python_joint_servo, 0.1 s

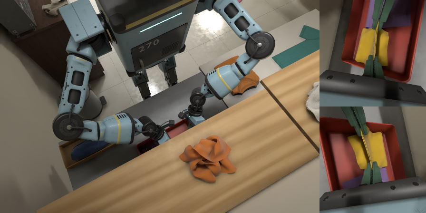R joints 85 43 -116 110 21 -35 10, 451 -131 69, 48 40 -78, 85 -1 52, 3. L joints 95 11 -128 101 22 -41 36, 443 -35 71, 47 -41 -78, -85 1 -52, 3. Torso joints 500. Base. Camera 610 -234 1045, -35 13 -93, 47 88 -6
right.servo_j([1.489, 0.757, -2.029, 1.920, 0.373, -0.616, 0.166])
right.gripper.move(0.003)
left.servo_j([1.663, 0.196, -2.238, 1.754, 0.384, -0.724, 0.628])
left.gripper.move(0.003)
torso.move(0.500)
base.move(0.000, 0.000, 0.000)

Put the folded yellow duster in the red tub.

right.servo_j([1.483, 0.755, -2.032, 1.912, 0.382, -0.612, 0.167])
left.servo_j([1.648, 0.194, -2.239, 1.745, 0.383, -0.717, 0.628])
